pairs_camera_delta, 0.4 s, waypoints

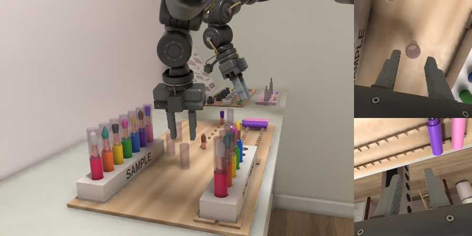R 218 -72 1013, 42 91 3, 43 -22 88, 33. L 15 38 749, 9 90 43, 96 3 -26, 36. Base. Camera 315, -4 -97 -24

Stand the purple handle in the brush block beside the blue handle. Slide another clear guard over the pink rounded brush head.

R: position x=+16 y=+57 z=+64 rotation rx=+0.3 ry=-5.1 rz=-0.7 | L: position x=+0 y=+4 z=+1 rotation rx=+0.1 ry=+0.0 rz=+0.0 | base forward=+0 left=+0 turn_left=+0.0
